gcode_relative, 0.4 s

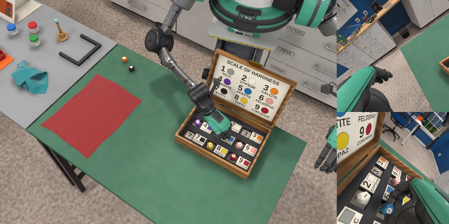R 433 19 41, 1 1 -100, 30 96 1, 18, tips 14 28 125, 24 61 124, 6 60 124, -10 43 56, -22 42 51. L 502 346 233, 1 0 -100, -98 18 -1, 96, tips 15 12 123, 21 -106 124, 4 -106 125, -13 -107 122, -28 -104 102. Base. Camera 1065 26 1122, -51 -18 -84, -33 95 0

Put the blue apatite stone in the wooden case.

T1 G91 G1 X0.4 Y-0.3 Z0.0 A0.0 B0.0 C0.0 S23.9
T1 M100 (thumb) 0.5 -4.1 -0.6
T1 M100 (index) 0.1 4.1 0.2
T1 M100 (middle) 0.0 4.2 -0.2
